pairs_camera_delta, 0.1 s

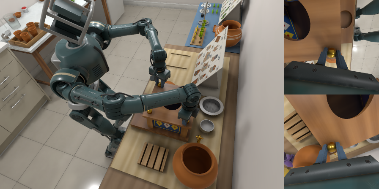R 214 124 863, 10 63 77, 57 -67 47, 28. L 102 -57 1024, 10 63 77, -78 -44 45, 27. Base. Camera 955, -9 -62 -78

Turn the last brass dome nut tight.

R: rotation rx=+2.9 ry=+19.3 rz=+23.5 grip=-28 | L: position x=+0 y=+2 z=+2 rotation rx=+2.9 ry=+19.5 rz=+24.2 grip=-27 | base forward=+0 left=+0 turn_left=+0.0
